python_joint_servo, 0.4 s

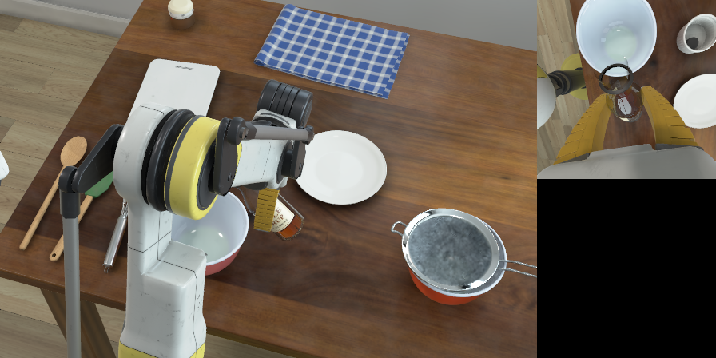R joints 49 21 138 6 94 80, 343 -322 925, 3 12 -99, 78 -62 -5, 54. Torso joints 92. Camera -349 39 2026, 54 -29 -79, -48 -88 -1
arm.servo_j([0.856, 0.367, 2.405, 0.098, 1.640, 1.391])
arm.gripper.move(0.054)
torso.move(0.092)

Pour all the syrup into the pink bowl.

arm.servo_j([0.687, 0.327, 2.407, -0.115, 1.568, 1.439])
arm.gripper.move(0.044)
